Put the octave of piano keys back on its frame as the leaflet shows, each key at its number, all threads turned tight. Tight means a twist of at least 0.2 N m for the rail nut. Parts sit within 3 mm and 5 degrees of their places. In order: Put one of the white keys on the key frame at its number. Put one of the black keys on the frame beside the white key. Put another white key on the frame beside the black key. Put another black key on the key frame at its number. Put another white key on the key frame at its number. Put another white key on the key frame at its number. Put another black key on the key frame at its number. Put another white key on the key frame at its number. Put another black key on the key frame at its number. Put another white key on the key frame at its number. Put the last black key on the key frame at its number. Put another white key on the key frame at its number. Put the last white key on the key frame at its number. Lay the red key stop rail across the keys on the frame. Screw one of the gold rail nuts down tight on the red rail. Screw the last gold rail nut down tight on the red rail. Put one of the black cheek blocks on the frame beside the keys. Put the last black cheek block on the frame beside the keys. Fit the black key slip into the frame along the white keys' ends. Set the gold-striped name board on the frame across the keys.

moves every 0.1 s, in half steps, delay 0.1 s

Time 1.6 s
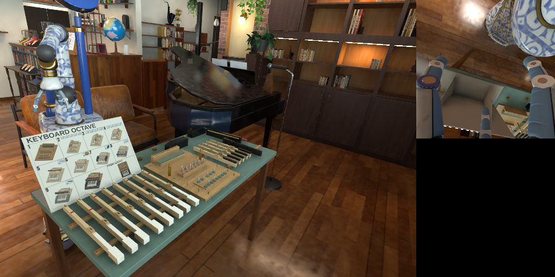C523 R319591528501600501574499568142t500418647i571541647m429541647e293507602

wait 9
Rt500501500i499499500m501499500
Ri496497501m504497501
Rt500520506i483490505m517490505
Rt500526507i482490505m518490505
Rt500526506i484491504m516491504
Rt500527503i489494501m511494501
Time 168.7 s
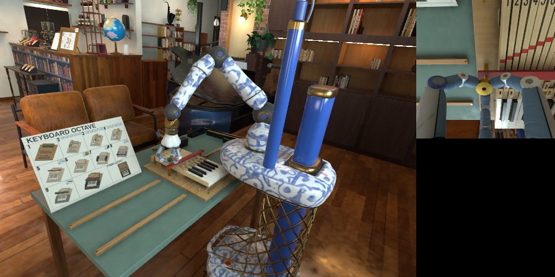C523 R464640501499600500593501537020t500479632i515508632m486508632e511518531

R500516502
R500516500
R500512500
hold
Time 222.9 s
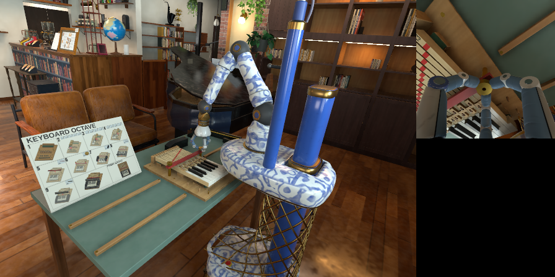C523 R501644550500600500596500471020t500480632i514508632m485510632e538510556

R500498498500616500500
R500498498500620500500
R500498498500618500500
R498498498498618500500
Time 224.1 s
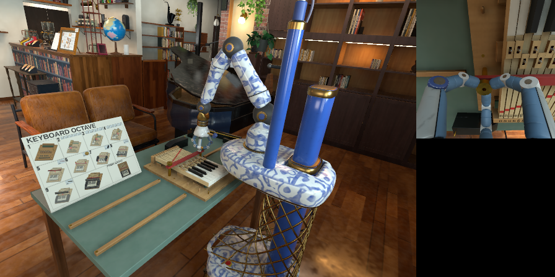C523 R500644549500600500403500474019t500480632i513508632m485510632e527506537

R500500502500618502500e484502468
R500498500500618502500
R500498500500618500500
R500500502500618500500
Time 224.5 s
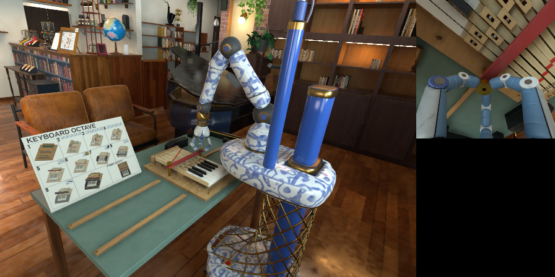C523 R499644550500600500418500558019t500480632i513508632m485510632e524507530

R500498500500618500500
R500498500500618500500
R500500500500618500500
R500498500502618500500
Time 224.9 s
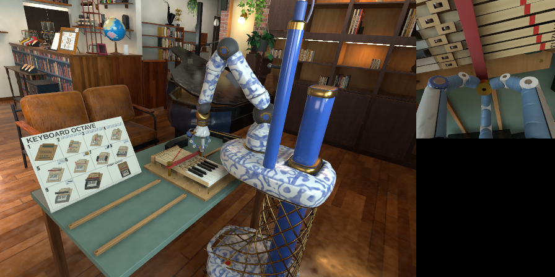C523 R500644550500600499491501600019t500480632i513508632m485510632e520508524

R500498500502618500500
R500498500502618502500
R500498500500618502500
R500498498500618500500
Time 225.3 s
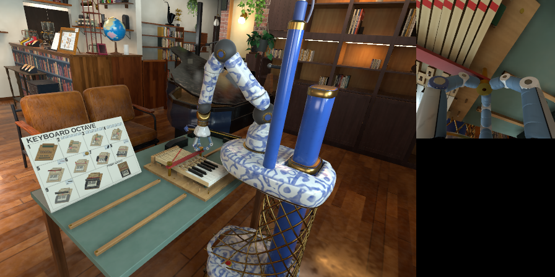C523 R500644550500600500571500571019t500481632i513508632m485510632e517510517

R500498498500618500500
R500498498502618500500
R500500498500618500500
R498498498500618500500e480526451
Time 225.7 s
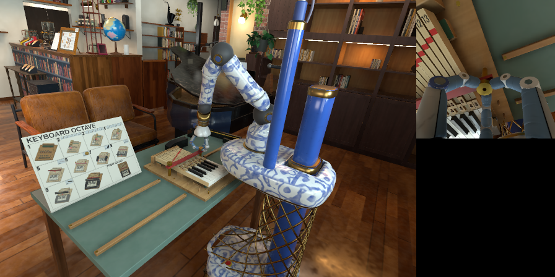C523 R500644550499600500600501491019t500481632i514509632m486510632e514513509

R498498498500618500500m510490491
R498500498500620498500e478534447
R498500498500618500500
R498498498500610500500
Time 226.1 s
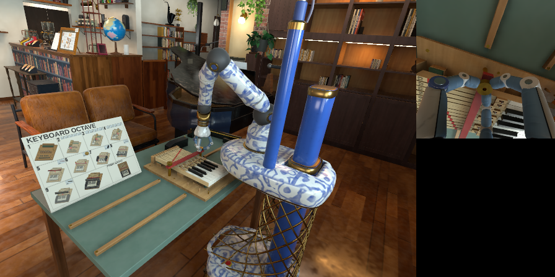C523 R500644549500600500557500418019t500481632i514509632m486510632e509519499

R498498500500570500500
R498498500500528498500
hold
hold
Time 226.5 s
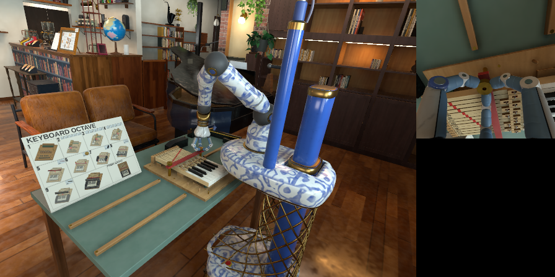C523 R500644549500600500518500402019t500480632i514508632m486510632e508522495

R500498500500492500500t500507496i491495494m507493494
R500498502500484500500t500502499i497498499m503498499
R502498502500468498500t500499500i501500500m500501500e501496506
R502498502500450498500t500498500i501500500m499501500
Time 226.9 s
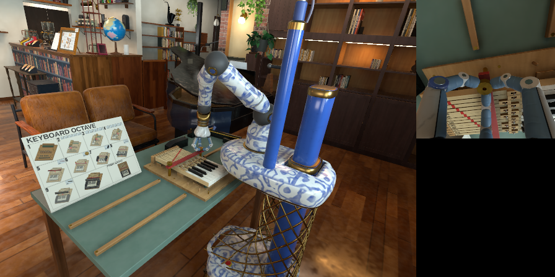C523 R500644549499600500524500403021t500480632i514509633m485510633e508522495

R502500502498420498500t500498500i501500499m499501499
R502500502498396498500t500498499i502500499m498501499e508482529
R502500502500386500500t500495500i506502499m495502500
R502500502500384500500i507503500m494502500
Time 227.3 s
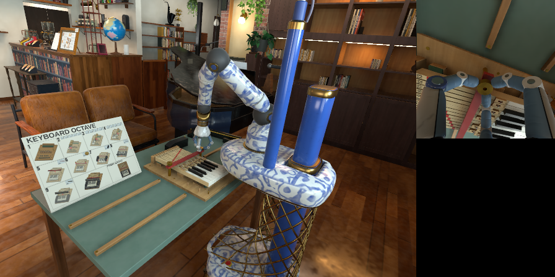C523 R500644550500600500576500435026t500477632i517510632m483511632e509519499

R502500502500384500500t500498500i505502500
R500500502500386498500m498501500e514482532
R500498502500386498500t500501500
R498498502498384500500
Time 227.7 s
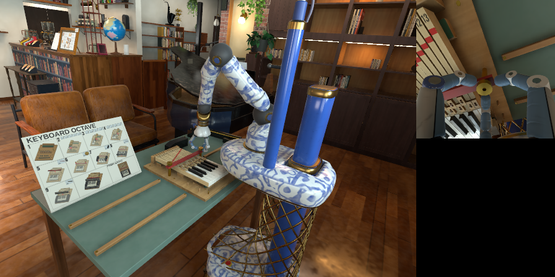C523 R500644550500600500599500514035t500474632i522512632m478513632e513514507

R498500502498384500500
R498500502500386500500m500499500e514488532
R498500500500386500500
R498500498500384500500
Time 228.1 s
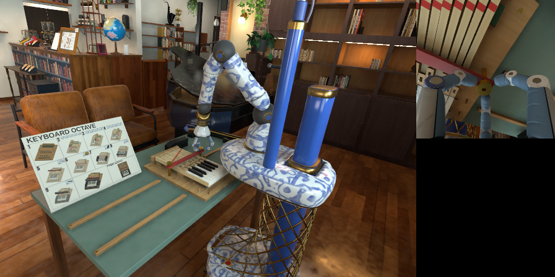C523 R500644550500600500555500583035t500475632i522512632m478513632e516511514

R498498500500384500500
R498498500500386498500
R500500498500386498500
R500500498498386500500
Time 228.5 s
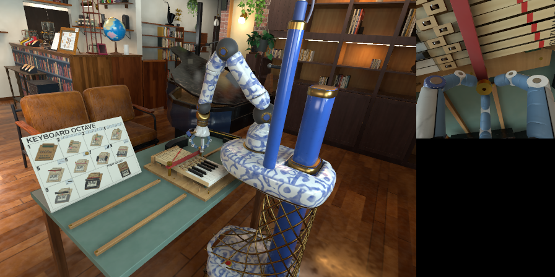C523 R499644550500600501474499597035t500475632i522512632m478512632e519508521

R500500498498386500500
R500498498500386500500
R500498498500386500500
R500500498500386498500
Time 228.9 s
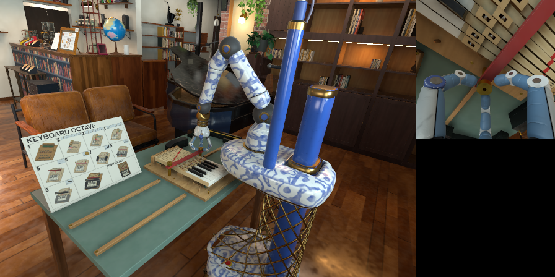C523 R500644549500600500410499544035t500475632i522512632m478512632e523507528

R502500498500386498500
R502500498500386500500
R502500498500386500500
R502500498500386500500
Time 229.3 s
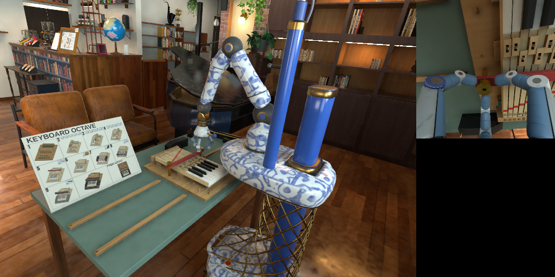C523 R500644549500600500407500463035t500475632i522512632m478512632e526506534

R502500498500386500500e511500522
R504500500500386500500
R504500500500386498500
R502500502502386500500
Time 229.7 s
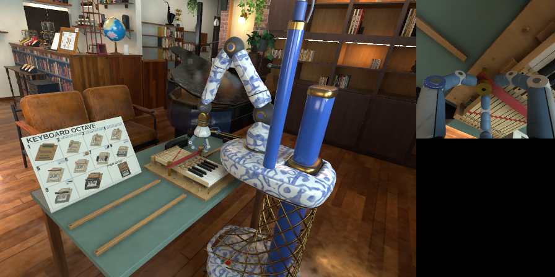C523 R500644549500600500467500406035t500475632i522512632m478512632e529506540

R502500502502386500500
R502498500500386500500
R502498502500386500500
R500500504500386500500
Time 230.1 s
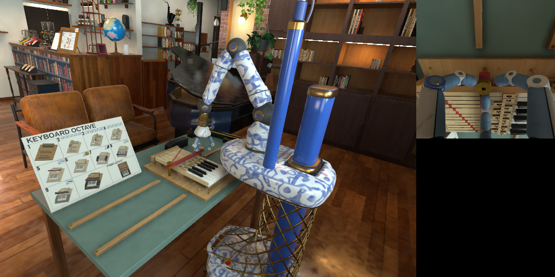C523 R501644549500600500548500413035t500475632i522512632m478512632e532507546

R500500502500386500500
R500500502502386500500
R500500502502386500500
R500500500500394500500e526518548
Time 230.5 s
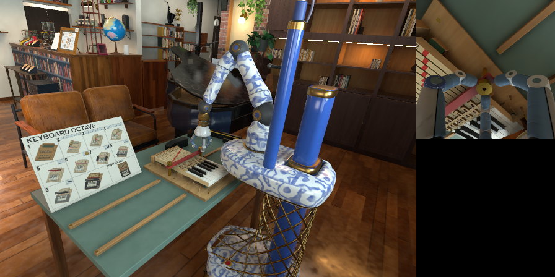C523 R501644550500600501598500478035t500475632i522512632m478512632e537509554

R500500502500432500500
R500500502
hold
hold
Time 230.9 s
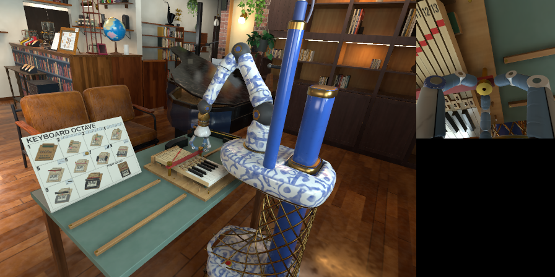C523 R501644550500600500598500519035t500475632i522512632m478512632e540512560

Rt500502500i498499500m502499500e509504511
Rt500505500i496498500m504498500
R500500500500504500500e506506513
R500500498t500504500i496498500m504498500e507504511
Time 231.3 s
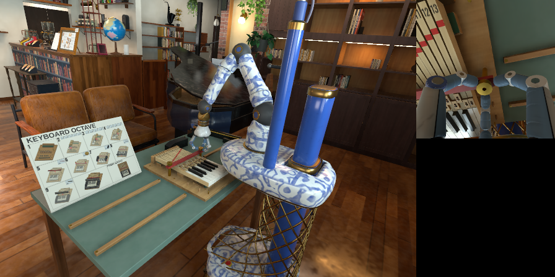C523 R501644550500600500598500518029t500478632i520511632m480511632e541512561

R500500498500506500500t500498500i496498500m504498500e503502506
R500498500500508500500i496498500m504498500e500498500
R500498500500510500500i496498500m499500500e498496498
R500500500500514500500i498499500m499500500e499498496
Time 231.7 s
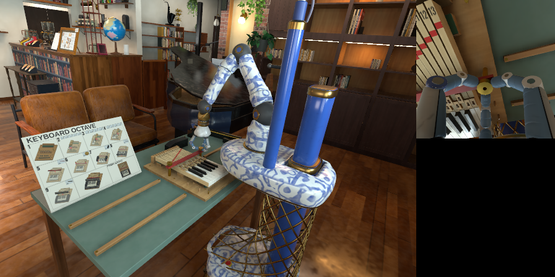C523 R501644550500600500599500513025t500477632i516509633m483510633e541513563

R500500500498526500500t500504499i496498497m505497497
R500500498498542502500t500508497i492496494m511494494
R500500498500574502500t500510495i488494491m514492491
R500500498500602500500t500507496i489495493m511493493
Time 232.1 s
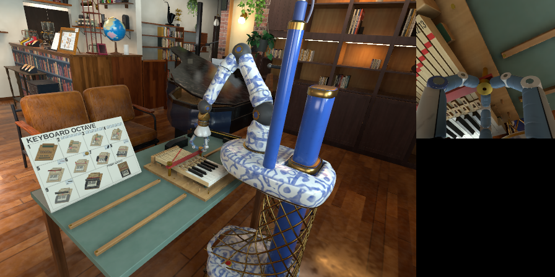C523 R501644550499600500599500488021t500479632i515508632m485510632e541512561

R500498498498616498500t500508495m511493492
R500498498498620500500i488496493
R500498498500620500500
R500498496500620500500t500507496m510492492
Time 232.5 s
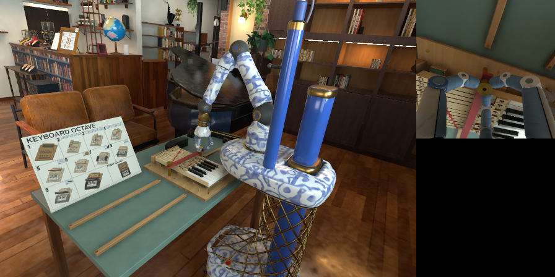C523 R501644550500600500557500418020t500480631i515507631m485510632e537509554

R500498498498622500500
R498498498498620500500
R498500498500620500500
R498500498500620498500
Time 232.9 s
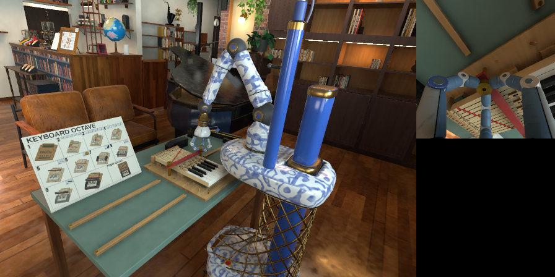C523 R500644549499600500473500404020t500480631i515507631m485509632e533507547

R498498500498620500500
R498498500498620500500
R498498500500620500500
R498500500500620500500i489498494m511492492
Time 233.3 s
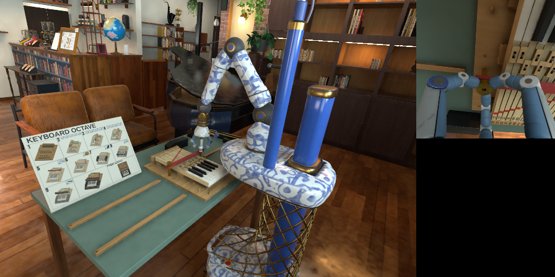C523 R500644549500600500408500461020t500480631i514506631m485509632e529507541

R500498502500620500500
R500498502500620500500
R500500502500620500500
R500498502500620500500
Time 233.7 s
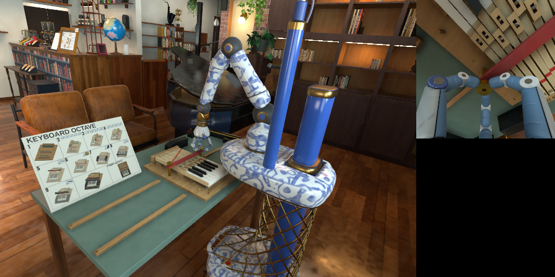C523 R499644550500600500411500546020t500480631i514507631m484510632e526507534

R500498502500620502500
R500500502500620502500e482504466
R502498502500618500500
R502498500500618500500
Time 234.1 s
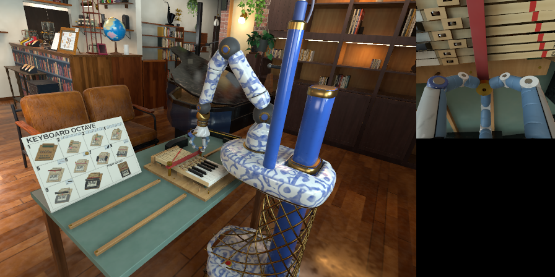C523 R499644550500600500480500598020t500480631i514507631m484510632e522507528

R502498500500620500500
R502498500500620500500
R502498500502620500500
R502498500502620500500i488498493m512491491
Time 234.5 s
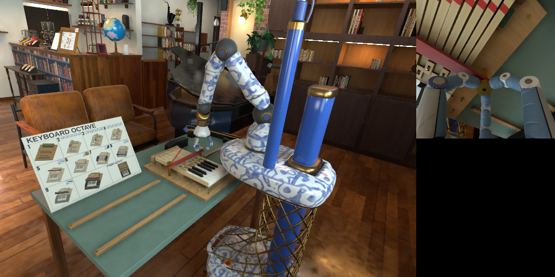C523 R500644550500600499562500578020t500480631i514507632m484510632e519509521

R502498500502620500500
R502498498500620500500
R502498498500620502500
R500498498502620500500
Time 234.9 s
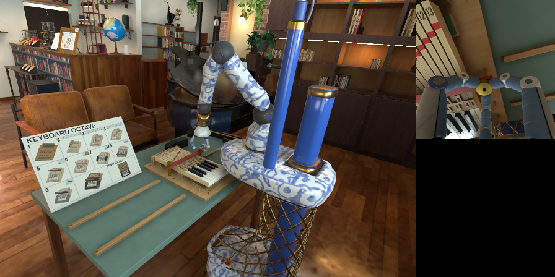C523 R500644550500600499600500501020t500480631i514508632m484509632e515512513

R500498498502620500500
R500498498500618500500e480526451
R500498498500620500500
R498498498500612500500
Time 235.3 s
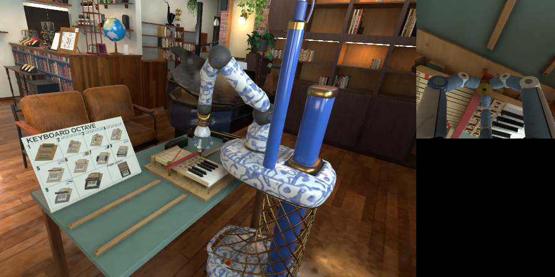C523 R500644550500600500565500424020t500480631i514508632m484510632e511516504

R498498498500572500500
R498498500500528500500
hold
hold
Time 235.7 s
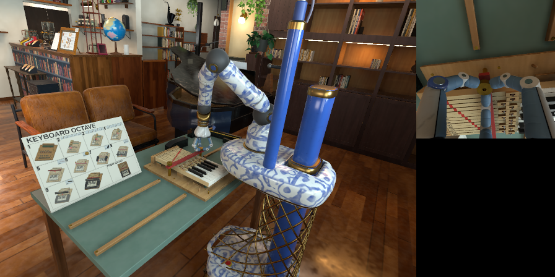C523 R500644549500600500527500404020t500480631i514508632m484510632e509519499

R500498500500492500500t500503498i494499497m506495496
R500498500500484500500t500499500i499500500m501500500
R500498500500470500500i501500500m499500500
R500498500500450498500t500499500i501501500m499501500
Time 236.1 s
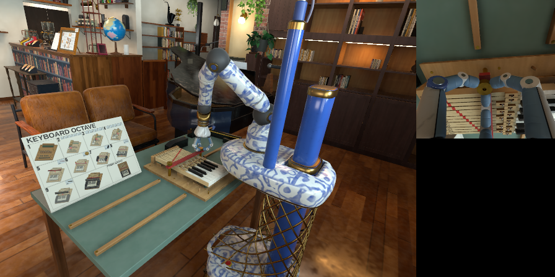C523 R500644549499600500533500406022t500479632i515508632m483510633e509519499

R500498500500420498500t500498499i501501499m499501499
R500500502500396500500t500497499i502501499m498502499e513482528
R501500504500384500500t500495501i506503500m496502500
R500500504500382500500t500498501i507503500
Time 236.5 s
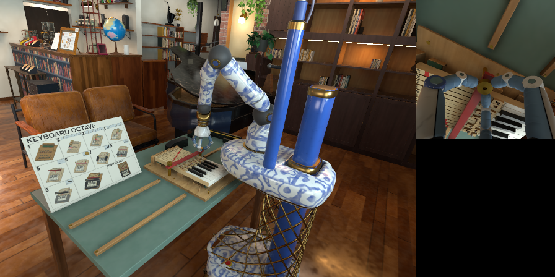C523 R500644550500600500582500443027t500476631i517510632m482511632e511516503

R500498502500380498500t500499501i505503500
R500498502500382498500i502501500
R498500500500382500500
R498500500498382500500
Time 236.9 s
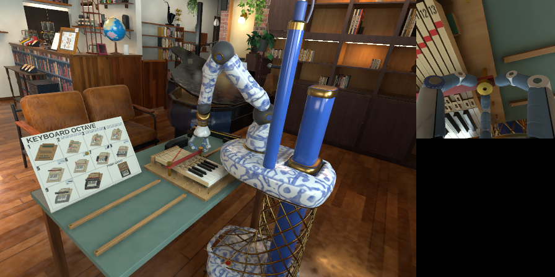C523 R500644550500600500597500526035t500474632i523513632m479512632e515512511

R498498500498380500500
R498498502500382500500
R500500500500382500500m499500500
R500500498500382500500
